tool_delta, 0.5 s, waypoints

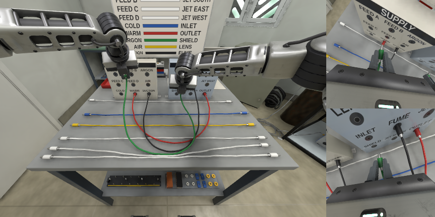R 92 294 483, 8 82 56, 99 0 -14, 13. L -168 201 464, -16 82 55, 96 0 28, 13. Base. Head 0 40. Camera 405, 0 64 76, 100 0 0

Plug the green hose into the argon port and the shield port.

R495489558510500487487 L509589532481501526487 B500500500
